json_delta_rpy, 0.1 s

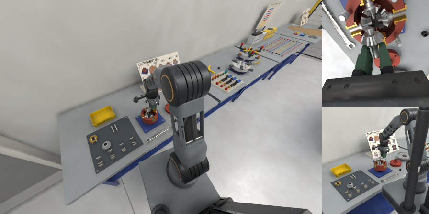R 458 6 1005, -1 1 -100, 100 7 0, 17. Base. Camera 11 136 1564, 58 -25 -77, -39 -92 0

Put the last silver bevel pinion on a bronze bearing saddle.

{"arm": {"position": {"x": 3.9, "y": -5.6, "z": -10.6}, "rotation": {"roll": 0.1, "pitch": -0.2, "yaw": 1.7}, "grip": 0.00}}
